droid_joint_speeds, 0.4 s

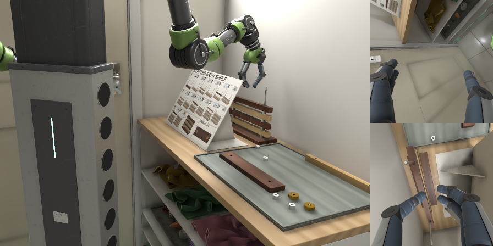R joints 22 12 98 -19 -81 -151, 523 -437 231, -7 6 -100, -59 80 9, 22, tips 0 -19 144, 12 19 146, -12 19 146. L joints -9 -48 111 0 -53 -1, 237 193 65, 75 -13 -64, -63 11 -77, 126, tips 0 75 145, 12 -74 147, -12 -74 147. Torso joints 790. Base. Camera -929 -583 475, 92 27 -28, 29 -96 2

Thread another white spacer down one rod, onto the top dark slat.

[0.51, -0.32, 0.29, 0.06, 0.13, -0.08, 0.83, 0.000, -0.006, 0.005, 0.000, 0.005, 0.002, 0.000, 0.005, 0.002, 0.01, 0.00, 0.00, 0.00, 0.00, -0.01, 0.00, 0.000, 0.000, 0.000, 0.000, 0.000, 0.000, 0.000, 0.000, 0.000, 0.000, 0.000, 0.000, 0.000]
